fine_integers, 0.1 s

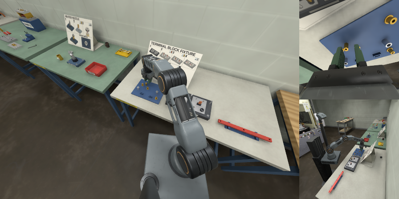R 603 249 70, 0 0 -100, -58 -81 0, 30. Base. Camera 11 174 671, 55 6 -83, 10 -99 0
60273,24877,7046,-29885,9624,-20,2966,0,0,0

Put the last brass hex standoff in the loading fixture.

60279,25763,6616,-28742,12621,-102,2966,0,-1,0
